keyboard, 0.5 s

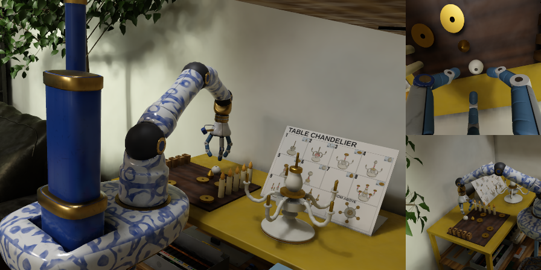R 103 484 1578, 0 100 -1, -12 1 99, 57, tips 0 -37 146, 32 18 147, -32 19 146. Base. Camera 582, 2 25 97, 100 -7 0

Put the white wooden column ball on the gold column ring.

> a3 f22 w3 e1
